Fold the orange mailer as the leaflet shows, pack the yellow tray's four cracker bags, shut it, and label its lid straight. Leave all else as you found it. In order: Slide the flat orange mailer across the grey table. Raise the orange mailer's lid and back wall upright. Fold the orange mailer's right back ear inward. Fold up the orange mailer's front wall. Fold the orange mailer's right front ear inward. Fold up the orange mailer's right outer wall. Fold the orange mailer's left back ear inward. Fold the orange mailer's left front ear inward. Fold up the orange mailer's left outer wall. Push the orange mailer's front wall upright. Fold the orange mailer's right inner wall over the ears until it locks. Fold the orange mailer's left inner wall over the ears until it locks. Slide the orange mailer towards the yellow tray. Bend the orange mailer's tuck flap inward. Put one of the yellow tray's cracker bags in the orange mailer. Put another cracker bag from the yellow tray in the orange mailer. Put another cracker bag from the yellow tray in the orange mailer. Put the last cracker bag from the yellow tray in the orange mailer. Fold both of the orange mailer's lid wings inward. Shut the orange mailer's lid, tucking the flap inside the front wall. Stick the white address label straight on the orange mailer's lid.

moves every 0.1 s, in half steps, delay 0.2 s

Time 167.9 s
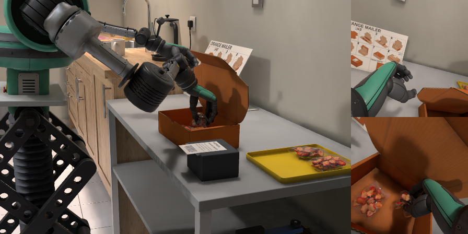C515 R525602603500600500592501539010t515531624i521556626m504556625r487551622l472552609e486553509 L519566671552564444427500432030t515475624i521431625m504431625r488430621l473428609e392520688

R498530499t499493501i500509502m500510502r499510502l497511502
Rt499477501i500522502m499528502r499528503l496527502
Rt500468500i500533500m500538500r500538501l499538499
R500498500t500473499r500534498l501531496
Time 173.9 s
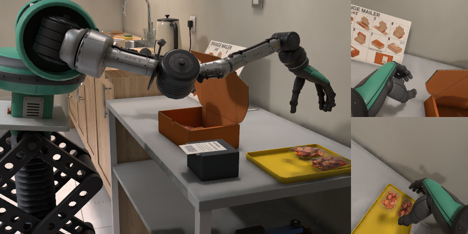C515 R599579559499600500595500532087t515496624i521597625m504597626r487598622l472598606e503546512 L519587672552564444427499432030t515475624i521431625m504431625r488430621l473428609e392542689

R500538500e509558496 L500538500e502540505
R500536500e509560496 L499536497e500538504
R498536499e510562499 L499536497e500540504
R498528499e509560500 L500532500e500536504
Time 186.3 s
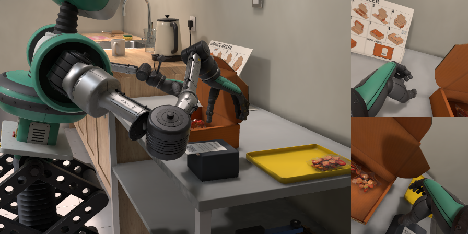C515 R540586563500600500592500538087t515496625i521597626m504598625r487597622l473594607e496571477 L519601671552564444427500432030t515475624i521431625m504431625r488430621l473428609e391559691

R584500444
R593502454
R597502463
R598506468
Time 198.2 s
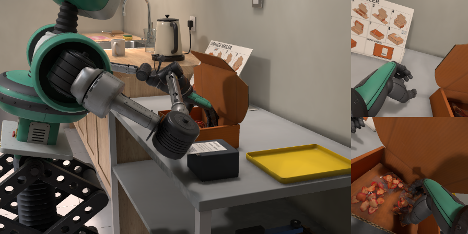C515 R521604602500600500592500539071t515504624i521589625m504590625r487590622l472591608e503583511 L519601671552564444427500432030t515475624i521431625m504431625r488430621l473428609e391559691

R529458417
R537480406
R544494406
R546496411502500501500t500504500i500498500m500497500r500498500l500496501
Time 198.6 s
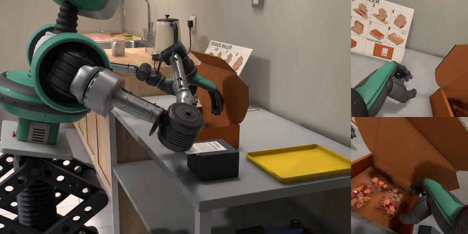C515 R525589591500600500592500539071t515504624i521589625m504589625r487590622l472592608e504577503 L519601671552564444427500432030t515475624i521431625m504431625r488430621l473428609e391559691

R538498434514506503500t500509500i500492500m500492500r500492500l500490501
R527500456524510507500t500513500i500488500m500488500r500488500l500487500e466496430
R522502469530512508500t500512500i500488500m500488500r500488500l500489500
R522500473533512507500t500511500i500488500m500488500r500488500l500491500
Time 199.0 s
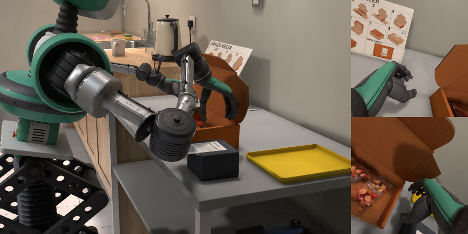C515 R534588573499600504593499537064t515508624i521586625m504586625r487587622l473586610e499576484 L519601671552564444427500432030t515475624i521431625m504431625r488430621l473428609e391559691

R524502474533512507500t500508500i500495500m500495500r500495500l500495500
R524502474531512506500t500502500i500495500m500495500r500495500l500496500
R524504477530514508500t500502500
R525504480532514509500m500498500
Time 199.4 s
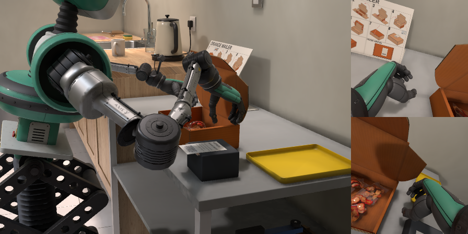C515 R539589567495596528596497528036t515522624i521572626m504572625r487573622l473573609e490575472 L519601671552564444427500432030t515475624i521431625m504431625r488430621l473428609e391559691

R527504481533512507500t500507499i500496499m500498499
R528506484533512507500t500501500i500499500m500499500
R528506488533512507500m500500501
R526506491531512506500i500502500m500501500
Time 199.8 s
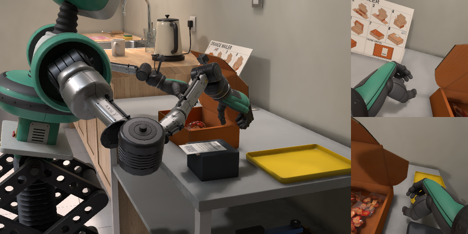C515 R545589564493586550598497518030t515524624i521569625m504569625r487570622l472572609e482575464 L519601671552564444427500432030t515475624i521431625m504431625r488430621l473428609e391559691

R526506494533514507500t500499500i500501500
R534508501530512508500
R556514515519508504500
R573518530
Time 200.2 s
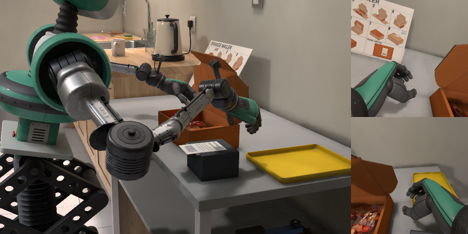C515 R551590562495571570600499508030t515524624i521569625m504569625r487570622l472572609e477576460 L519601671552564444427500432030t515475624i521431625m504431625r488430621l473428609e391559691

R551512524
R517504510500500500500
hold
hold
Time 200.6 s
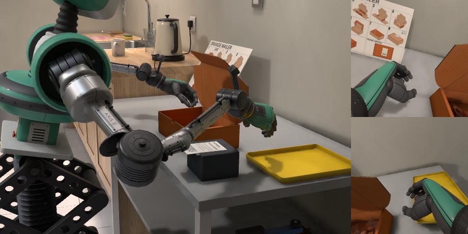C515 R563593567496564576600500505031t515524624i521569625m504570625r487570622l472572609e482583469 L519602672552564444427500432030t515475624i521431625m504431625r488430621l473428609e391559691

R500500500
hold
R500494500 L500494500
R498480499e498488503 L498482499501502498500e498494496
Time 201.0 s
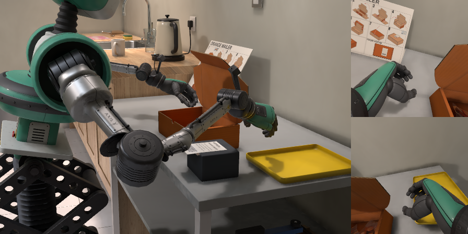C515 R563593567496564577600500505031t515524624i521569625m504570625r487570622l472572609e482584469 L519601671552564444427500432030t515475624i521431625m504431625r488430621l473428609e391559691

R498466499e492478509 L498466499e495488493
R498454499499500497500e489468512 L497454501501500498500e494480490
R497448498e490464513 L498448499e496476491
R498446499e492464514 L500448500e496476491
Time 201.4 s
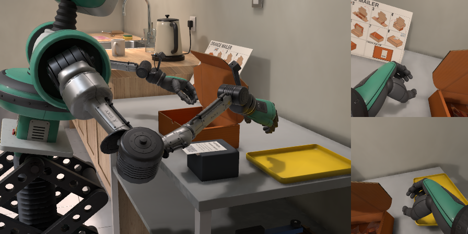C515 R563588567496564577600500505031t515524624i521569625m504570625r487570622l472572609e482581470 L519597671552564444426501432030t515475624i521431625m504431625r488430621l473428609e391557690

R500454500e493464512 L500452500e496476491
R502462501e491464511 L500462500e499478490
R500462500e491462511 L500460500e499478490
R500460500e492462509 L500458500e499476490
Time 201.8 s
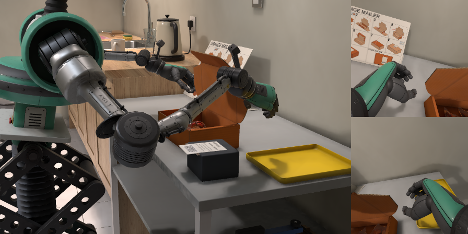C515 R563577567497564576600499505031t515524624i521569625m504570625r487570622l472572609e480573473 L518586671553564444427501432030t515475624i521431625m504431625r488430621l473428609e390552688

R500462500e492464509 L499462502e499476490
R500466500e492464509 L500466500e499476490
R500462500e492464509 L500462500e500476488
R500462500e493464512 L500462500e500478488
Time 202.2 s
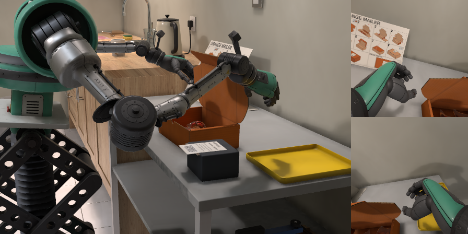C515 R563568567497564576600499505031t515524624i521569625m504570625r487570622l472572609e478565475 L518577671553564444426501432030t515475624i521431625m504431625r488430621l473428609e390547686

R500462500e493466512 L500464500e502478488
R500470500e490468513 L500470500e502482488
R500482500501500503500e490476513 L500482500499500502500e502488485
R500496500e492490509 L500496500e501500489
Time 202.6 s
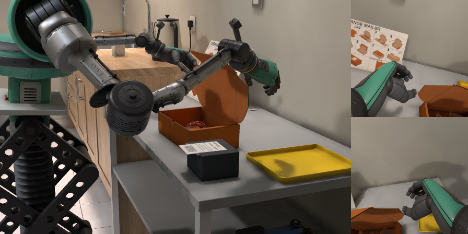C515 R563560567497565576600499505031t515524624i521569625m504570625r487570622l472572609e477557478 L519569671553564444426501432030t515475624i521431625m504431625r488430621l473428609e390542684

hold
hold
hold
hold
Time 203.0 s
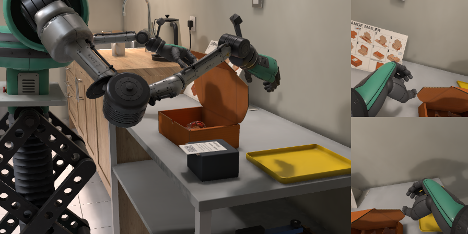C515 R563559567496564576600501505031t515524624i521569625m504570625r487570622l472572609e475554480 L518567671552564444426500432030t515475624i521431625m504431625r488430621l473428609e390541682

R489522499499504497500 L503494470
R478546502499506497500 L508492445500498500500
R475538520500504500500 L509494457
R477512540t500502500i500497500m500498500r500497500l500497500 L505494482t500497500i500502500m500503500r500502500l500503500
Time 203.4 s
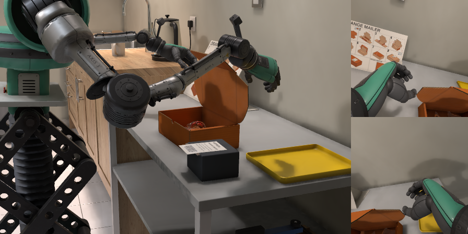C515 R562560567497565576600500504031t515524624i521569625m504570625r487570622l472572609e474555479 L519567669552564444426500432030t515475624i521431625m504431625r488430621l473428609e390541681

R482500545t500505500i500495500m500496500r500494500l500495500 L505498487t500495500i500505500m500505500r500505500l500505500
R484498539i500495500m500496500l500495500 L508500477t500495500m500505500l500505500
R486498533t500504500i500495500m500496500r500494500l500495500 L513500468t500495500i500505500m500505500r500505500l500505500
R489498528t500504500i500495500m500496500r500494500l500494500 L513498468t500496500i500505500m500505500r500505500l500505500
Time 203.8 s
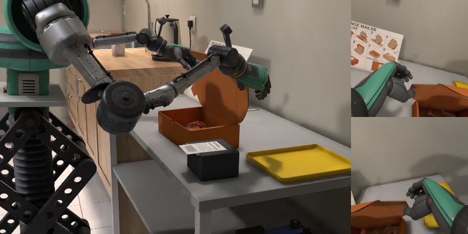C515 R557565573499565576600500502027t515526624i521567625m504568625r487568622l472569609e472559482 L520566662553564444427500432025t515473624i521433625m504433625r488432621l473431609e392544680

R493498517i500495500m500496500r500494500l500494500 L509496480t500496500i500505500m500505500r500505500l500505500
Rt500504500i500495500m500496500r500494500l500494500 Lt500496500i500505500m500505500r500505500l500505500
Rt500504500i500495500m500496500r500494500l500494500 Lt500495500i500505500m500505500r500505500l500505500
Rt500504500i500494500m500496500r500498499l500494500 L497500501t500497500i500505500m500505500r500505500l500505500
